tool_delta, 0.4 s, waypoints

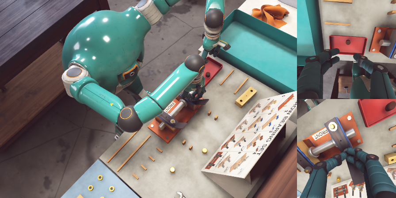R 74 1102 630, 0 100 1, 91 -1 41, 0, tips 0 -7 143, 12 9 146, -12 7 145. L 157 1067 807, 0 100 1, -66 0 -75, 34, tips 0 26 145, 12 -25 146, -12 -25 147. Base. Camera 1209, -9 86 49, 99 11 0

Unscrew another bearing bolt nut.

R503499501500500524520t500487503i500509501m500512501 L500500501500500500499t500501500i500500500m500499500 B499500500
